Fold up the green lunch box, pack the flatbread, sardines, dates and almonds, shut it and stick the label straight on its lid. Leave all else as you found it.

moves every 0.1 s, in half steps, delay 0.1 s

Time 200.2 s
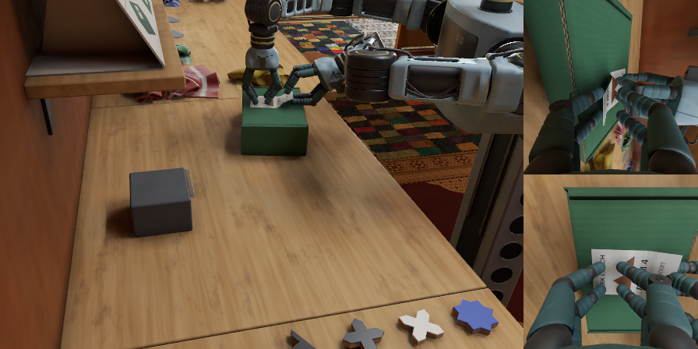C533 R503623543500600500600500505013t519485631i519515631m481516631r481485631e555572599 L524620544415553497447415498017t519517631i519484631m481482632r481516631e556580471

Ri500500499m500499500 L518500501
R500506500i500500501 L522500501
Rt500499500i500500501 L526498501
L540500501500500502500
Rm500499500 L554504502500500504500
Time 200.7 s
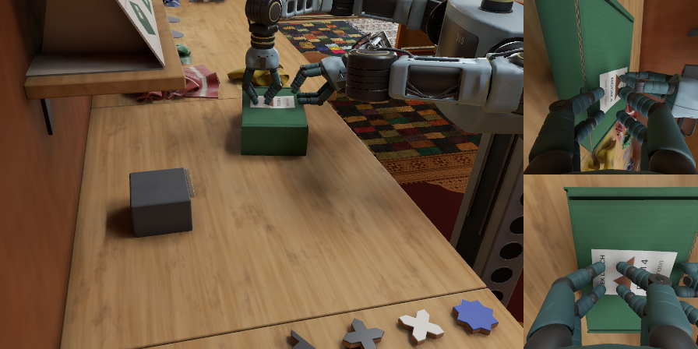C533 R503623543500600500600500505013t519485631i519515631m481515631r481485631e555572599 L528620544415553497447415498017t519517631i519484631m481483631r481516631e556580472

L556522502500500506500
L546544501
L526564501500500504500
L510574500
L496570500
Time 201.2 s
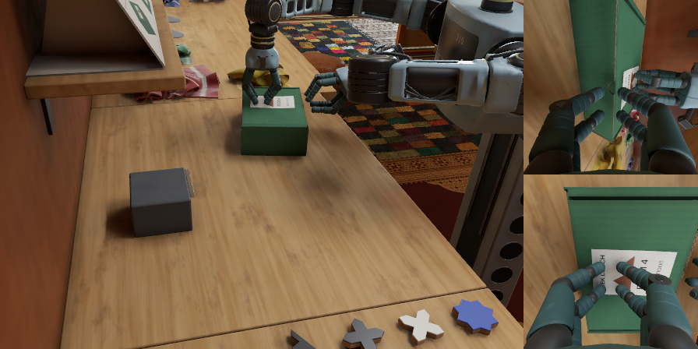C533 R503623543500600500600500505014t519485631i519515631m481515631r481485631e555572599 L537627544413550497450413498017t519517631i519484631m481483631r481516631e557584476

L486560500
L484540498
Rt500499501
R500508500
Ri500501500 Lr500501501
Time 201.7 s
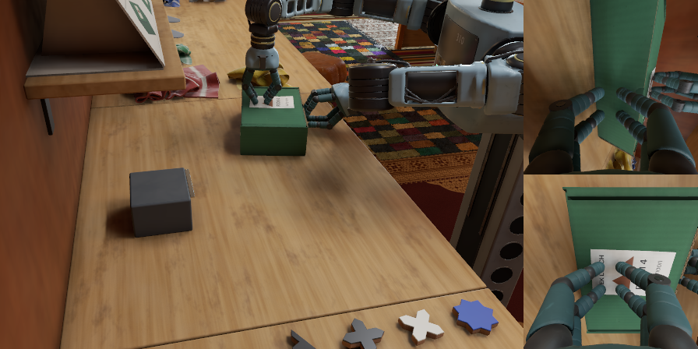C533 R503623543500600500600500505013t519484631i519514631m481515631r481485631e555572599 L536636544413550497451413498015t519515631i519484631m481483631r481515630e558589477

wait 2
R506506500 Lt500503501r500502501
R516508500
R528508501
R536508501t500502500 Lt500504501r500503501
R538508501t500502499
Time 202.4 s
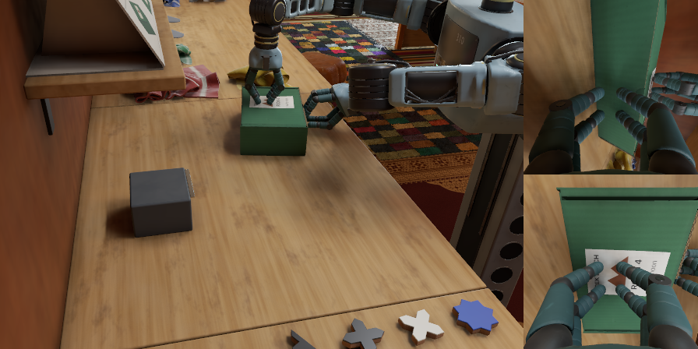C533 R506623543499600500600501505016t519483632i519515631m481515631r481485631e556572600 L536636544413550497450413498015t518515631i519484631m481483631r481515631e558589477

R538508501t500503499
R538508501
R538508501m500501500 Lt500504501r500503501
R538508501t500501500r500501500
R538508501 Lr500504502
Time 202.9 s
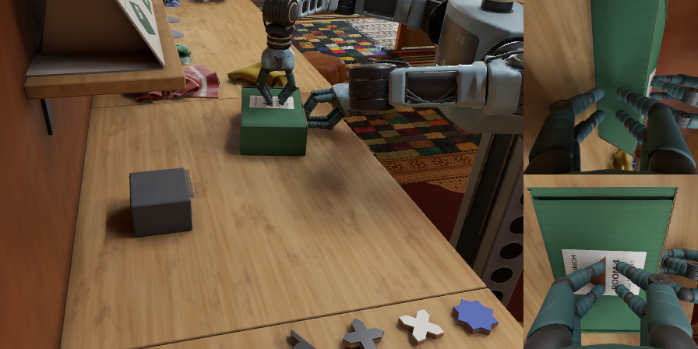C533 R513623543499600500600501505013t519485631i519514631m481514631r481484631e558572605 L536636544413550497450413498015t518515631i519484631m481483631r481515631e558589477

R534508501r500502500 Lt500505502
R524508501
Ri500501501r500503500
R504506500 Lr500504501
hold
